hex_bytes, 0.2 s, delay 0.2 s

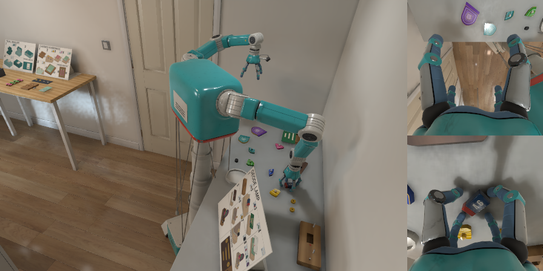R 493 1043 1034, -1 100 1, 6 1 -100, 60, tips 0 -37 123, 37 0 123, 0 37 123, -37 0 123. L 315 618 1581, 0 100 0, 43 0 -90, 126, tips 0 73 123, 73 0 123, 0 -73 123, -73 0 123. Base. Camera 1058, 1 57 82, 100 -2 0

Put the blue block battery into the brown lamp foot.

8008008008008008009B980082E8007DE8008008007DE800822800800800800800800800800000800800800800800800800800800800800800800800800
